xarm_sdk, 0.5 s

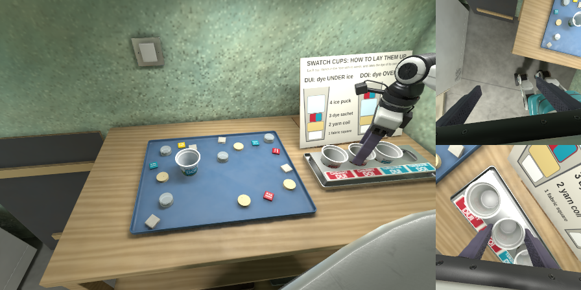R 313 -626 62, 0 -1 -100, 43 -90 0, 72. L 341 278 426, 0 0 -100, 0 -100 0, 128. Base. Head -28 43. Camera 143 -39 492, 65 -34 -68, -47 -88 0
right.set_servo_cartesian([313.0, -626.5, 62.5, 179.7, 0.3, 25.3])
right.set_gripper_position(477)
left.set_servo_cartesian([341.5, 278.5, 425.9, 180.0, -0.1, 0.1])
left.set_gripper_position(850)
base.move(0.0, 0.0, 0.0)
head.move(-28.0, 43.0)

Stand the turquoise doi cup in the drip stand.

right.set_servo_cartesian([313.2, -627.0, 72.2, 179.9, 0.4, 25.3])
right.set_gripper_position(576)
left.set_servo_cartesian([341.6, 278.5, 425.9, 180.0, -0.1, 0.1])
